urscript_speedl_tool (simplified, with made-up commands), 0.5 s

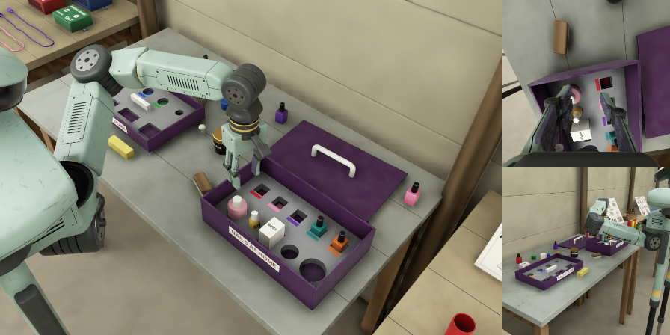R -6 795 760, 1 100 1, 83 -1 55, 48. Base. Camera 914, 1 71 70, 100 -1 0

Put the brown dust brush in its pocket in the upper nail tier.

speedl(in_tool([0.165, -0.090, 0.066, -0.01, 0.00, 0.21]), a=5)
rq_move(152)
set_base([0.000, 0.000, 0.000])
